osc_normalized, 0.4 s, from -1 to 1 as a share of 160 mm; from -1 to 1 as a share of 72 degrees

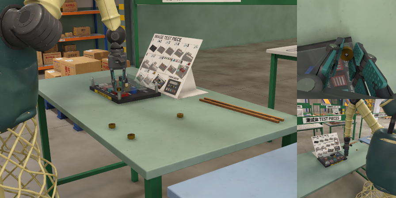R 493 -259 78, -1 0 -100, -51 86 0, 21. Base. Camera -847 -1113 466, 85 45 -27, 46 -89 -3

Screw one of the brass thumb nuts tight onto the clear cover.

[0.000, 0.000, 0.000, 0.000, 0.000, 0.000, 0.43, 0.000, 0.000, 0.000]
